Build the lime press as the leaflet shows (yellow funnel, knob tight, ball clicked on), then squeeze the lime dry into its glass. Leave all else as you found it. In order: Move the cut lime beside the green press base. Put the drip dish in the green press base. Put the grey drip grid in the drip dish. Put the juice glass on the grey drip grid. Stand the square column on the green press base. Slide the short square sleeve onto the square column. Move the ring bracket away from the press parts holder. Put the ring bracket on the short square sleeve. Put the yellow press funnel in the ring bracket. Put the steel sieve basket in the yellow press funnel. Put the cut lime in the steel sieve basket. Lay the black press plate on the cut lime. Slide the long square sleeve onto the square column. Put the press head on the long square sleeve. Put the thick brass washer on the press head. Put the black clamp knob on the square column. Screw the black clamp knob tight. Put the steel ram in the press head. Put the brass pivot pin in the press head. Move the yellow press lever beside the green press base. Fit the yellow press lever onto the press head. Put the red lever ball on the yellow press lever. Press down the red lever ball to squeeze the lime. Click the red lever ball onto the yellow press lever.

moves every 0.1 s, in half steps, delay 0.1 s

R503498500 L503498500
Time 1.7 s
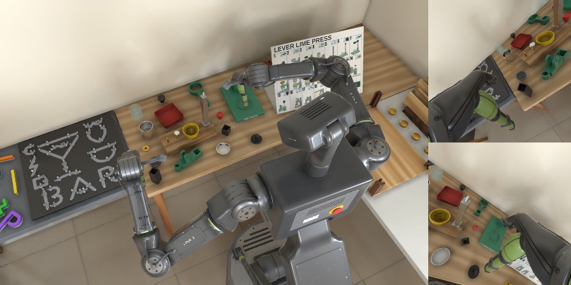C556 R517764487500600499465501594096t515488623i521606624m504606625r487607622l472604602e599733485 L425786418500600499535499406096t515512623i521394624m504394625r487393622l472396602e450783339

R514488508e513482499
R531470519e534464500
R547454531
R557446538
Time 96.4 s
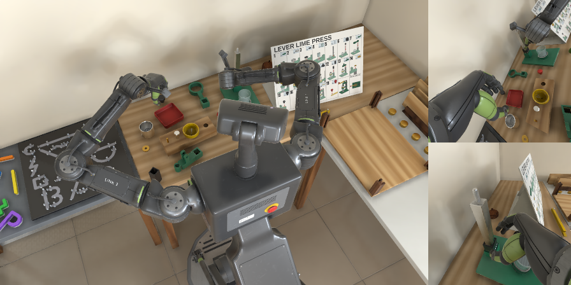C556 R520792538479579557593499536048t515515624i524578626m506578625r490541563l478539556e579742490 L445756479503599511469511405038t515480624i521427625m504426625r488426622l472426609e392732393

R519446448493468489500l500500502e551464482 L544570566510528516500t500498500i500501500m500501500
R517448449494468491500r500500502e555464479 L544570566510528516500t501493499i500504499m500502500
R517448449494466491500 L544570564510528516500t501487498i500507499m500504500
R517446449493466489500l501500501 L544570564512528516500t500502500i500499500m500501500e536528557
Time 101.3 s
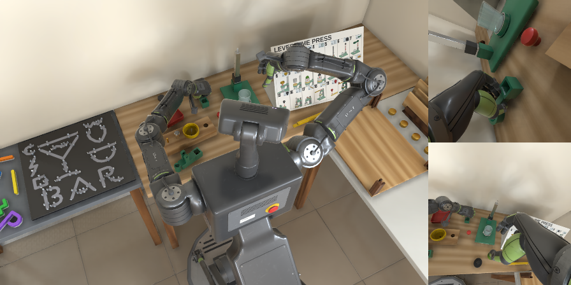C556 R537736482473596498493500600048t515515624i524578626m506578625r490541567l479539559e620723464 L475821536480589542409499458020t515473624i521439625m504437625r487435622l472437609e436766438

Li500505500m500504500r500507499l500505500
Li500506500m500504500r500507499l500505500
Li500501499m500504500r501507499l500505500
Li500500499m500504500r501506500l500505500
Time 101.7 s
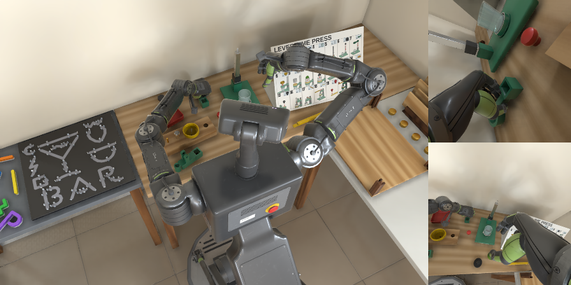C556 R537736482473596498493500600048t515515624i524578626m506578625r490541567l479539559e620723464 L475821536480589542409499458017t515475624i521444626m504442625r487442622l472443609e436766438

Lt500499500m500504500r500506500
Lm500505500r500506500
Lt500496500m500499500r500505499
Lt501485497i499505499m500501499
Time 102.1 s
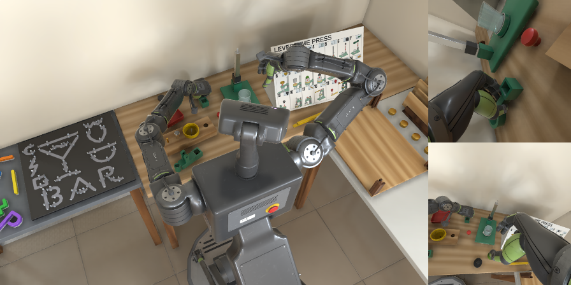C556 R537736481473596498493500600048t515515624i524578626m506578625r490541567l479539559e620723464 L475821536480589542409499458016t515476625i521443625m504447626r487446623l472447609e436766438

Lt502475493i499510496m500504497l500499500
Lt503469489i499513494m500507496
hold
Li499515494m501508496r501506499l500502500
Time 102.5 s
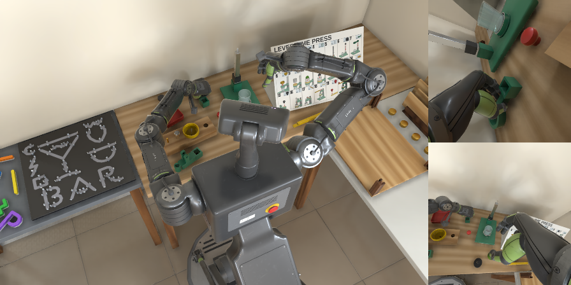C556 R537736482473596498493500600048t515515624i524578626m506578625r490541567l479539559e620723464 L475821536480588542409499458012t515472624i521444625m504446625r487446623l472447609e436766438

hold
hold
Lt501472490i500516493r501504498
L499496496
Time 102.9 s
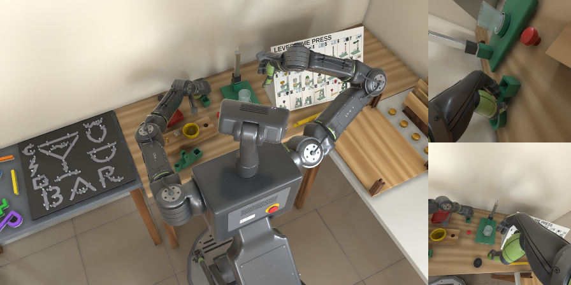C556 R537736482473596498493500600048t515515624i524578626m506578625r490541567l479539559e620724464 L475821536480588542409499458012t516472624i519443625m504446625r487448623l472449609e436766438

L499472496
L501446498500496500500e489464505
L505446495500486500500t500473490m500509496r501503499e486456503
L507466488500474500500
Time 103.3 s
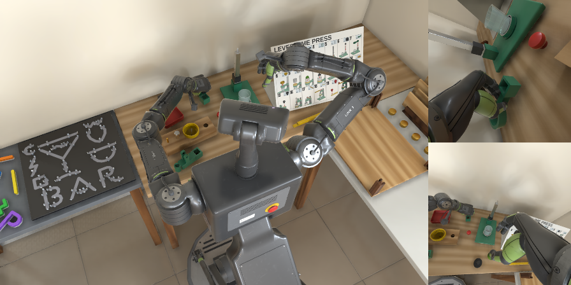C556 R537736482473596498493500600048t515515624i524578626m506578625r490541567l479539559e620724464 L475815536478589541410499456012t516471624i519443625m504446625r488451621l472449609e435762439

L507482486502466500500
L507492486502464500500
L507496486500464500500
L507494488500462500500
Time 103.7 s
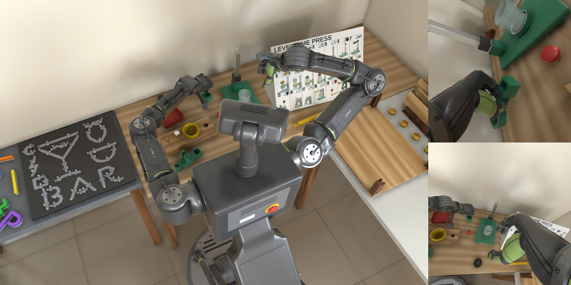C556 R537736482473596498493500600048t515515624i524578626m506578625r490541567l479539559e620724464 L476812533469588535424499435012t515472624i519443625m503446625r488452621l472449609e432755439

L507494488500462498500
L507496486500462498500
L507496486502464500500
L507494486502464501500
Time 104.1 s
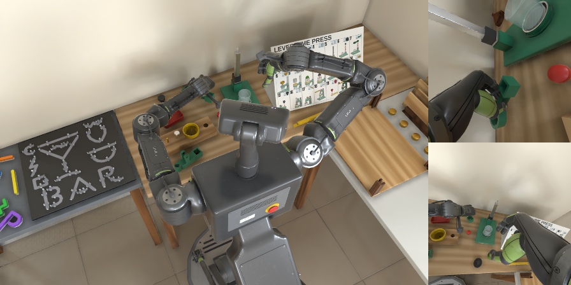C556 R537736482473596498493500600048t515515624i524578626m506578625r490541567l479539559e620724464 L477812531461589525445499416012t515472624i519443625m503446625r488452621l472449609e435754440

L505496486500464500500e527510508
L507496488500464500500e533526509
L504504489500464500500e534536506
L504514489500468500500t500473490i501517493m502510495
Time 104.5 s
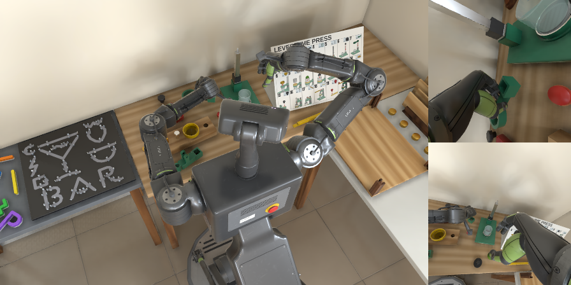C556 R537736482473596498493500600048t515515624i524578626m506578625r490541567l479539559e620724464 L479812528455588514470500405012t515472624i519443625m503446625r488452621l472449609e440756442

L502526491500482500500
L501530496500494502500
L500518498i497514494
hold
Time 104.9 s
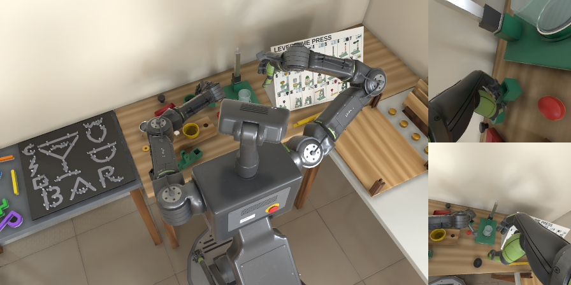C556 R537736482473596498493500600048t515515624i524578626m506578625r490541567l479539559e620724464 L479818527453588508482500402012t513472624i524445625m505444626r488453620l472449609e445762442

hold
Lt504473491m500513493
hold
hold
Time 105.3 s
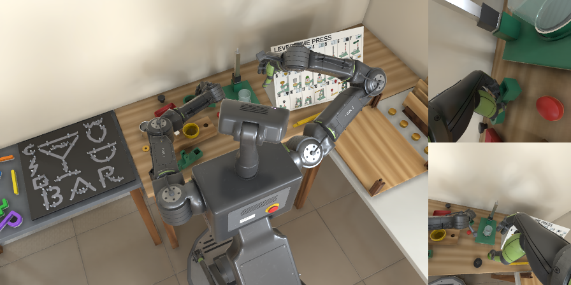C556 R537736482473596498493500600048t515515624i524578626m506578625r490541567l479539559e620724464 L479818527453588509482500402012t513472624i521445625m506444626r488453620l472449609e446762442

L500502498
L500508498
Le506514499
L499498496
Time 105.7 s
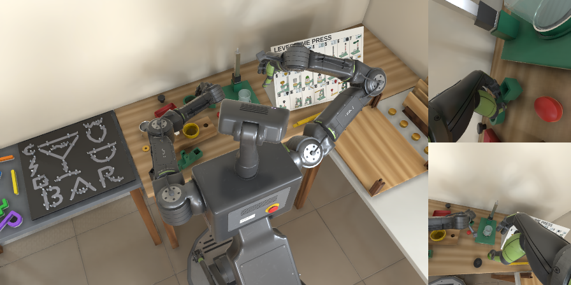C556 R537736482473596498493500600048t515515624i524578626m506578625r490541567l479539559e620724464 L479820527453588509482500402012t514472624i521445625m506445626r488453620l472449609e446763442

hold
Lt505472490m499512494
hold
hold
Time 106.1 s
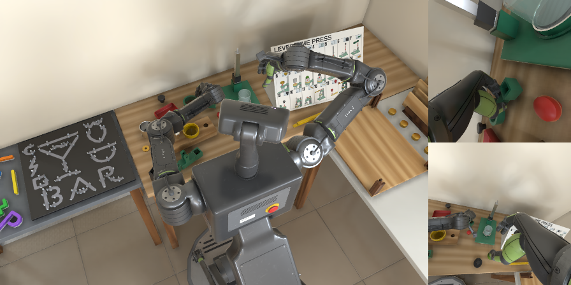C556 R537736482473596498493500600048t515515624i524578626m506578625r490541567l479539559e620724464 L479820527453588509482500402012t514472624i521445625m505445626r488453620l472449609e446764442

Ri500502500
Rt500494501i499508501m500504500r500498504l500499501
Rt500484501i498516501m499514501r499499523l501497513
Rt500477499i498522499m499523500r497526550l499509538
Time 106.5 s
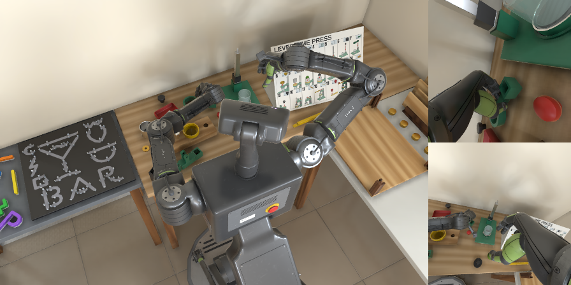C556 R537736482473596498493500600055t515512625i524583626m506580625r490539569l479539560e620724464 L479820527453588509482500402012t515472624i521444625m505446625r488453620l472449609e446764442

Rt500479498i498520498m498523500r497558550l495541547
Rr498560530l492567527
Rm499507499r500543505l492555505
Rr500519498l498526494
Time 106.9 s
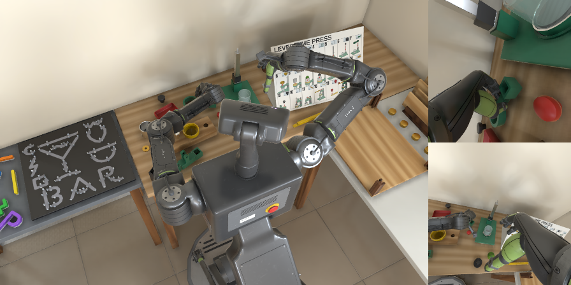C556 R537736482473596498493500600096t515489623i521605624m504605626r487594624l473589609e620724464 L479820527453588509482500402012t515472624i521444625m505446625r488453620l472449609e446764442

Rr500508498l500508496
Rt500508501i500494501m500495500r500497499l501498501 Lt502477493i499512495m500509495
Rt500516501i500484501m500488500r500489500l501492504 Lt501491498i500505498m500503498
Rt500515501i500485501m500488500r500488500 Lt500501500i500499500m500499500r500499500l500499500
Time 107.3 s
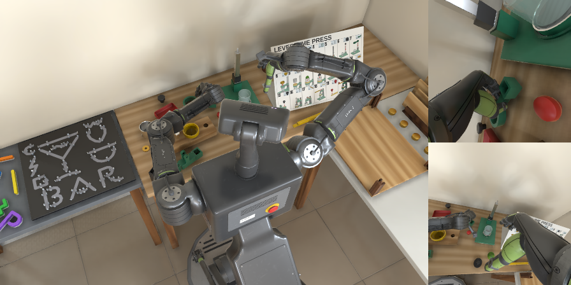C556 R537736482473596498493500600095t515493624i521602625m504604625r487603622l472601604e620724464 L479820527453588509482500402012t515472624i521444625m504446625r488453620l472449609e446764442

Rt500512500i500488500m500488500r500488500l500491504 Lt500503500i500497500m501497500r500497500l500497500
Rt500513500i500488500m500488500r500488500l500489503 Lt500504500i500495500m500495500r500494500l500495500
Rt500514500i500488500m500488500r500488500l500489502 L501496498t500510500i500485500m500483500r500477502l500480500
Rt500513500i500488500m500488500r500488500l500488500 L503494497t500507500i500487500m500485500r500480501l500482500
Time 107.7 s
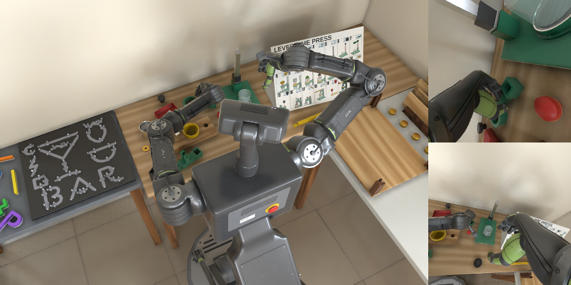C556 R537736482473596498493500600060t515510624i521583625m504587625r487587622l472587610e620724464 L479820527453588509482500402021t515476625i521440625m505441625r488448620l472445609e446764442

Rt500509500i500494500m500488500r500488500l500490499 L513470495t500502500m500490500
Rt500502500i500495500m500490500r500495500l500497500 L524442488500500498500t500497500r499494500l501493499
Rt500502500i500496500m500495500r500495500l500496500 L507426470501498494500
Rt500500499i500498500m500501500r500497500 L480420451499494488500r499498500e440464488
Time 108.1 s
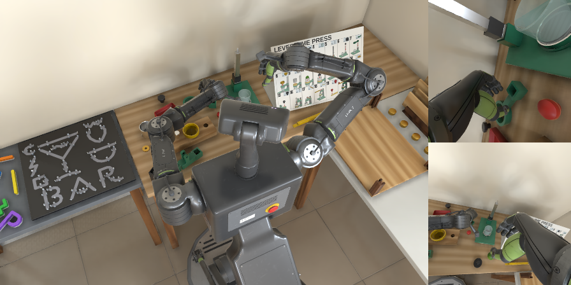C556 R537736482473596498493500600039t515520625i521574625m504573625r487575622l472577609e620724464 L483811525454589509482500402036t516480625i521428625m505428625r488429622l472427609e446761443

Rt500508498i500495499m500499499 L458422442498492484500e423466477
Rt500502500i500498500m500499500 L450424436500492484500e419470470
Rt500509499i500495499m500496499 L447426434500492484500
Rt500498501i500502500m500499500 L447426434498492482500
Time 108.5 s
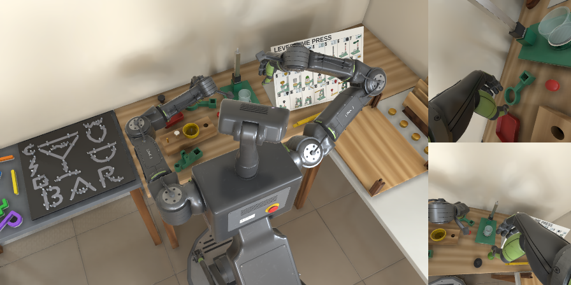C556 R536736482473596498493500600032t515524624i521570625m504572625r488572622l472574609e620723464 L474795513465593507487503401035t516479625i521428625m505428625r487428622l473425609e430754438

L447426434498492482500
R498500499500500498500i500503501 L447426434498492482500
R480518509501502494500m500500501 L447426434498492482500
R460538522499504488500t500499500 L447428434498492482500
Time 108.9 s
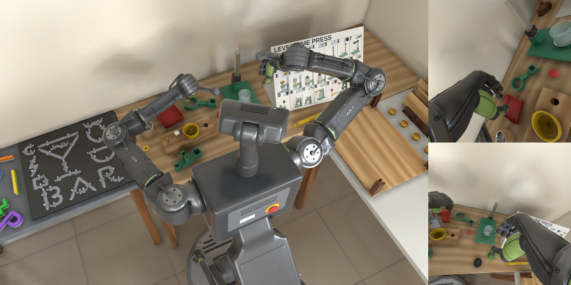C556 R536736482474597498493500600033t515523624i521571625m504571625r488572622l472574609e620723464 L464779499477597505493503400035t516479625i521428625m505428625r487428622l473425609e415750428

R446552531498506484500e449478537 L446428435498492482500e446474445
R439560537500506482500 L447428434498492482500e449472442
R439564537499506480500 L449428434500492482500
R439566539500508482500 L449428432500492482500
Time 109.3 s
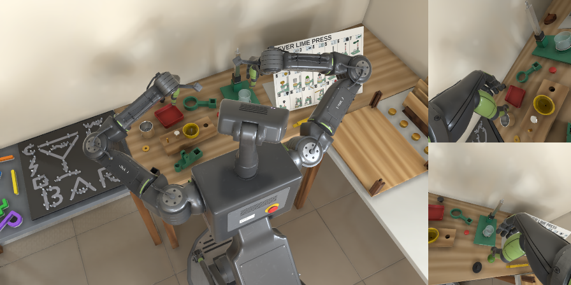C556 R525749490487599498497502600034t515523624i521571626m504571626r488572622l472574609e609719472 L453764485491599504500504400035t516479625i521428625m505428625r487428622l473425609e403745416

R437566539500508482500 L449428434498492482500
R437566538500506482500 L449428434498492484500
R439566537500506482500 L449428434498492484500
R439566539502506481500e406506526 L449428434498492482500
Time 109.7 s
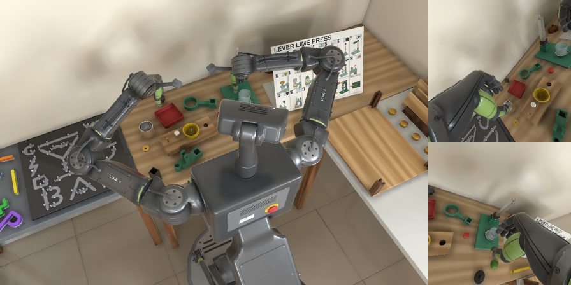C556 R511765498502600497502503600034t515523624i521571626m504571626r488572622l472574609e590719482 L443748471504600503506503400035t516479625i521428625m505428625r487428622l473425609e394741403

R439564539502506481500 L450428436500492482500
R439564539500506482500 L452428435500492484500
R440566541500508482500 L454430437498494484500
R440566541500508482500 L458434442498494484500
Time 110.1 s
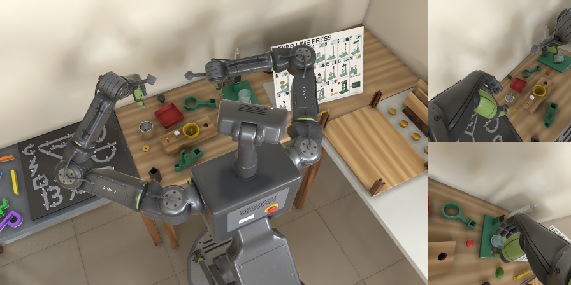C556 R498780507517599496508503600034t515523624i521571626m504571626r488572622l472574609e568722487 L432732457517598504513502401035t516479625i521428625m505428625r487428622l473425609e390737390

R440566541500506482500 L467450454499494488500e494484465
R442566541500506482500 L480466470500496492500e497480470
R442566541500506482500 L492482485
R442566541500506482500
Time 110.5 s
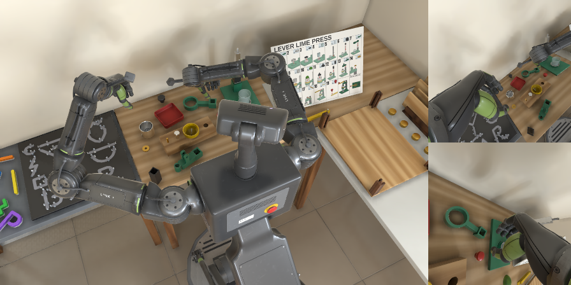C556 R485795516531595494513502599034t515523624i521571626m504571626r488572622l472574609e546730487 L425723448526597504516500401035t516479625i521428625m505428625r487428622l473425609e388734382

R449558537500506484500 L504498499
R456550533501504487500
R463540527500504490500e419570453 Le500498500
R474530519500502492500e429566451
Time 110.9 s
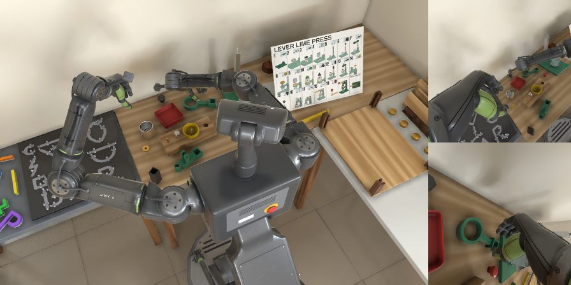C556 R474807524542590492517500599034t515523624i521571626m504571626r488572622l472574609e523743479 L425723448525597504516500401035t516479625i521428625m505428625r487428622l473425609e388733382

R486522511501502494500e446546453
R496510507
hold
hold
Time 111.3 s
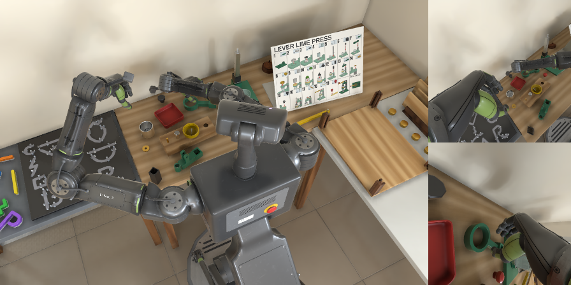C556 R471812526546588491519500598034t515523624i521571626m504571626r488572622l472574609e512754471 L425723448525597504516500401035t516479625i521428625m505428625r487428622l473425609e388733381

hold
R503496497
R503496497
hold
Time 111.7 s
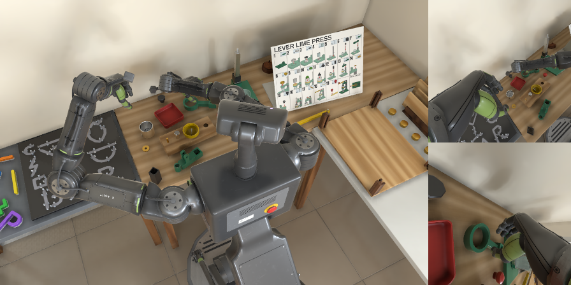C556 R471812526546588492518500598034t515523624i521571626m504571626r488572622l472574609e512754471 L425723448525597504516500401035t516479625i521428625m505428625r487428622l473425609e388733381

hold
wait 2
R508498498 L506498501
hold
R506496501
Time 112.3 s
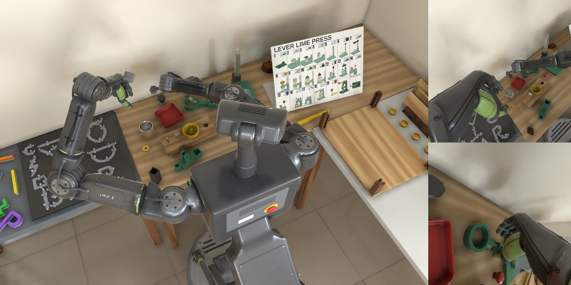C556 R471812526546588492518500598034t515523624i521571626m504571626r488572622l472574609e513753472 L426723448525597504516500401035t516479625i521428625m505428625r487428622l473425609e388733382

hold
hold
R503500497500498500500
R507510494500492500500
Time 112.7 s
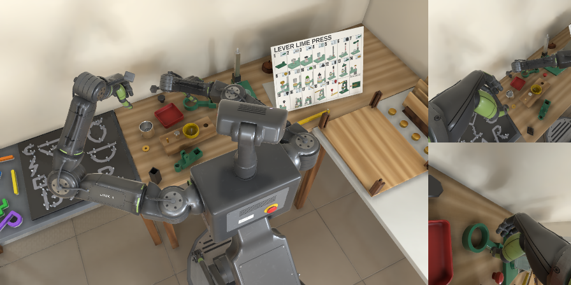C556 R471811527546588492518500598034t515523624i521571626m504571626r488572622l472574609e513753472 L426723448525597504516500401035t516479625i521428625m505428625r487428622l473425609e388733382

R510520491500484500500e533512527
R516528490500482500500e544524531 L506498499
R519532492500486500500e538530522
R519532495498492500500e528532512
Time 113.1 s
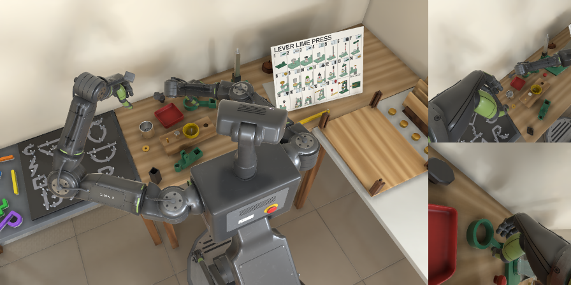C556 R473817525547588497507500600034t515523624i521571626m504571626r488572622l472574609e520755477 L426723448525597504516500401035t516479625i521428625m505428625r487428622l473425609e388733382

R516524496e520526506
R510514498500500500500e508518500
hold
hold
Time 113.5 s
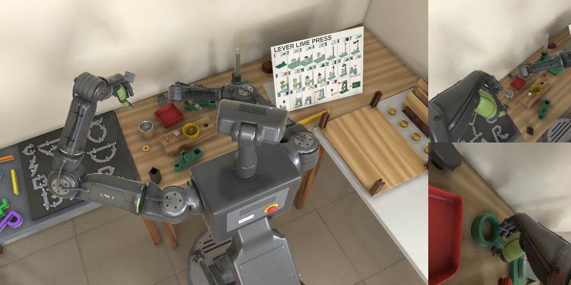C556 R476821525547588497505500600034t515523624i521571626m504571626r488572622l472574609e525761479 L426723448525597504516500401035t516479625i521428625m505428625r487428622l473425609e388733382

R504498499
Rt500504500i500494500m500494500r500495500l500495500
hold
Rt500504500i500494500m500494500r500495500l500495500
Rt500504500i500494500m500494500r500495500l500495500
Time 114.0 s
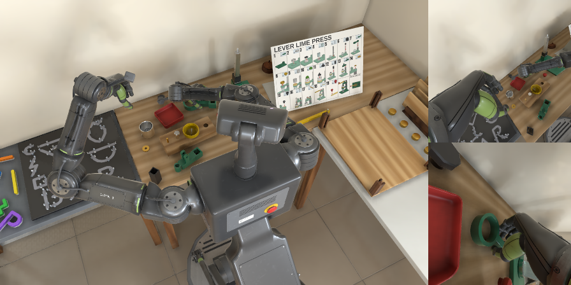C556 R476822525547588497505500600025t515526624i521566626m504566626r488568622l472570609e525761479 L426723448525597504516500401035t516479625i521428625m505428625r487428622l473425609e388733382

Rt500504500i500494500m500494500r500495500l500495500
Rt500504500i500494499m500494499r500495500l500495500
Rt500504500i500493499m500499499r500495500l500495500
Rt500501500i500498500m500499500r500492500l500492500
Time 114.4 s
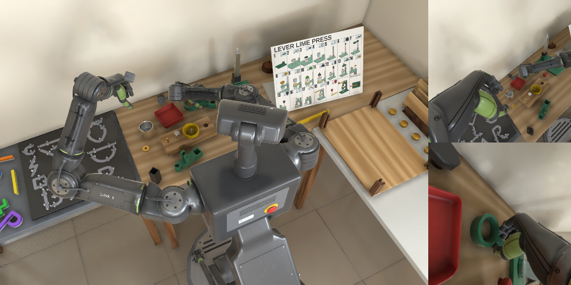C556 R476821525547588497505500600016t515529624i521560626m504560626r488562622l472564609e525761479 L426723448525597504516500401035t516479625i521428625m505428625r487428622l473425609e388733382

Rt501511497i500494498m500497499r500493500
Rt502521493i499489496m500493498
Rt503528489i499485494m500492496
Rt502526489r501495498
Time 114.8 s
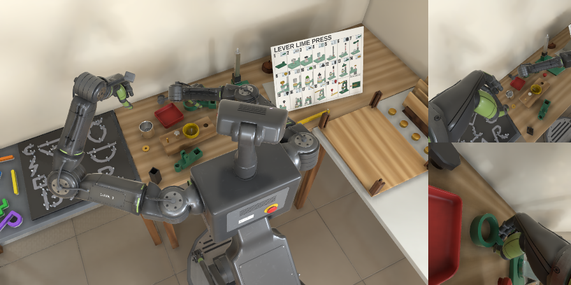C556 R476821525547588497505500600013t516531624i521559626m504559625r487555622l472557609e525761479 L426723448525597504516500401035t516479625i521428625m505428625r487428622l473425609e388733382

Rt502527489i499484494m501491496l500498500
hold
hold
R502470500m500491497
